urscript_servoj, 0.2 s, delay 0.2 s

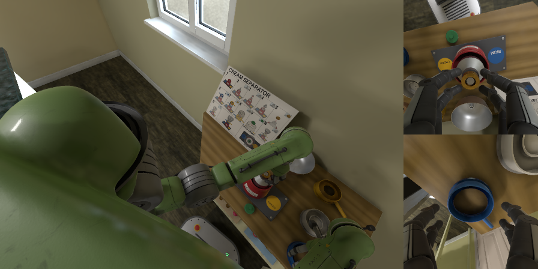R joints 15 -32 38 96 111 143 154, 298 -309 825, -18 -16 -97, 65 -76 0, 115, tips 18 -66 146, 18 65 147, -18 65 147, -18 -65 147. L joints -31 -15 80 41 50 -135 -33, 446 -25 940, 0 0 -100, 42 91 0, 33, tips 19 25 147, 18 -25 147, -18 -24 147, -18 24 147. Torso joints 756. Base. Camera 89 42 1591, 45 34 -83, 61 -79 0
servoj([0.2649, -0.5522, 0.6649, 1.6828, 1.9445, 2.4955, 2.6919]) # right
rq_move(22) # right
set_thumb([0.018, -0.066, 0.146]) # right
set_index([0.018, 0.065, 0.147]) # right
set_middle([-0.018, 0.065, 0.147]) # right
set_ring([-0.018, -0.065, 0.147]) # right
servoj([-0.5477, -0.2605, 1.4026, 0.7079, 0.8715, -2.3512, -0.5794]) # left
rq_move(188) # left
set_thumb([0.019, 0.025, 0.147]) # left
set_index([0.018, -0.025, 0.147]) # left
set_middle([-0.018, -0.024, 0.147]) # left
set_ring([-0.018, 0.024, 0.147]) # left
set_torso([0.756])
set_base([0.000, 0.000, 0.0000])

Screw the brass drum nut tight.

servoj([0.2649, -0.5576, 0.6772, 1.6818, 1.9342, 2.5081, 2.6810]) # right
set_thumb([0.018, -0.065, 0.146]) # right
set_index([0.018, 0.066, 0.147]) # right
set_middle([-0.018, 0.066, 0.147]) # right
set_ring([-0.018, -0.066, 0.147]) # right
servoj([-0.5495, -0.2826, 1.5093, 0.5826, 0.8226, -2.2833, 0.3012]) # left
rq_move(187) # left
set_thumb([0.018, 0.025, 0.147]) # left
set_index([0.018, -0.024, 0.147]) # left
set_ring([-0.018, 0.025, 0.146]) # left
set_torso([0.754])
set_base([0.000, 0.000, 0.0002])
